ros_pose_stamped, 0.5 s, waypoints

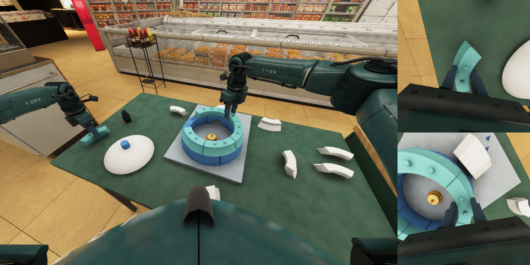R 581 -139 115, 0 0 -100, 64 -77 0, 32. L 538 485 39, 0 -1 -100, -57 -82 1, 32. Base. Head 0 46. Camera 110 0 480, 70 0 -72, 0 -100 0
right_pose: {position: {x: 0.5809, y: -0.1391, z: 0.1147}, orientation: {x: 0.941, y: 0.338, z: 0.000, w: 0.002}}
right_gripper: {position: 0.0324}
left_pose: {position: {x: 0.5377, y: 0.4851, z: 0.0393}, orientation: {x: 0.955, y: -0.298, z: 0.000, w: 0.003}}
left_gripper: {position: 0.0324}
base: {forward: 0.0000, left: 0.0000, turn_left: 0.000}
head: {pan: 0.000, tilt: 0.799}

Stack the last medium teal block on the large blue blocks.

right_pose: {position: {x: 0.5807, y: -0.1391, z: 0.1162}, orientation: {x: 0.941, y: 0.338, z: -0.003, w: 0.002}}
right_gripper: {position: 0.0485}
left_pose: {position: {x: 0.5388, y: 0.4851, z: 0.0428}, orientation: {x: 0.955, y: -0.298, z: 0.000, w: 0.003}}
left_gripper: {position: 0.0011}
base: {forward: 0.0000, left: -0.0001, turn_left: 0.000}
